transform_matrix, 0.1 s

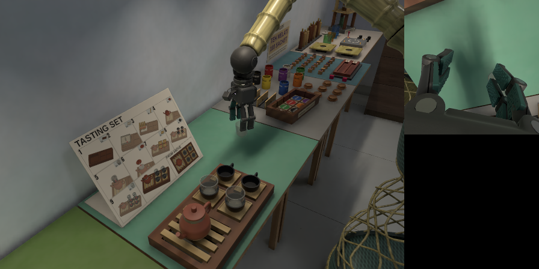R 693 -132 888, 0 0 -100, 49 -87 0, 71. Camera 679 811 1460, 14 -82 -56, -99 -14 -4
matrix: 0.871 0.491 0.004 0.693 0.491 -0.871 0.002 -0.132 0.004 0.000 -1.000 0.888; gripper: 0.071

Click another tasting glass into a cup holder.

matrix: 0.853 0.521 -0.003 0.692 0.521 -0.853 -0.003 -0.190 -0.004 0.001 -1.000 0.873
